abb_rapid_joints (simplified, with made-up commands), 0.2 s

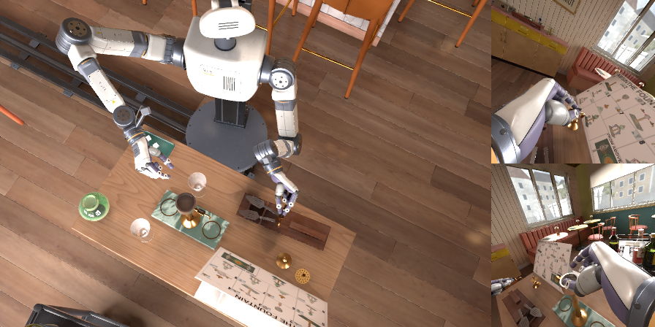R joints -36 131 44 116 33 -5 139, 559 -70 1093, 15 82 -56, 94 5 33, 14, tips 15 26 124, 15 68 125, 7 44 74, -10 40 66, -21 39 59. L joints 21 17 -9 131 -31 -92 103, 565 331 950, 92 0 -39, -3 -100 -9, 0, tips 14 -40 124, 16 -54 125, 6 -45 63, -10 -43 56, -22 -41 51. Torso joints 544. Base. Camera 987 220 2407, -36 -4 -93, -21 98 5
T_ROB_R: MoveAbsJ [-36.4,131.4,43.8,116.4,33.1,-5.1,139.5], v10, fine, tool0;
T_ROB_R: g_MoveTo 14.3;
T_ROB_R: Set_thumb [15.0,26.3,124.1];
T_ROB_R: Set_index [15.3,67.6,125.3];
T_ROB_R: Set_middle [6.6,43.6,74.0];
T_ROB_R: Set_ring [-9.9,39.9,65.7];
T_ROB_R: Set_little [-21.1,39.1,59.3];
T_ROB_L: MoveAbsJ [21.2,16.8,-8.6,131.3,-31.0,-91.8,103.4], v10, fine, tool0;
T_ROB_L: g_MoveTo 0.0;
T_ROB_L: Set_thumb [14.5,-39.8,124.3];
T_ROB_L: Set_index [16.5,-53.6,125.5];
T_ROB_L: Set_middle [6.4,-44.8,63.0];
T_ROB_L: Set_ring [-10.2,-42.5,56.0];
T_ROB_L: Set_little [-21.9,-41.4,50.8];
Set_torso [544.3];
Set_base [0.0,0.0,0.0];

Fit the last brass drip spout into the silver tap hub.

T_ROB_R: MoveAbsJ [-36.5,131.3,43.9,116.4,33.0,-5.2,139.4], v10, fine, tool0;
T_ROB_R: g_MoveTo 14.7;
T_ROB_R: Set_thumb [15.1,25.8,124.1];
T_ROB_R: Set_index [15.2,67.8,125.2];
T_ROB_R: Set_middle [6.5,43.6,74.1];
T_ROB_R: Set_ring [-9.9,40.0,65.8];
T_ROB_R: Set_little [-21.6,38.9,59.3];
T_ROB_L: MoveAbsJ [22.2,17.7,-9.3,134.8,-23.7,-89.8,99.8], v200, fine, tool0;
T_ROB_L: Set_thumb [15.4,-50.1,120.6];
T_ROB_L: Set_index [18.3,-42.7,121.5];
T_ROB_L: Set_middle [6.4,-44.8,62.9];
T_ROB_L: Set_ring [-10.6,-42.0,56.5];
T_ROB_L: Set_little [-21.5,-41.4,50.7];
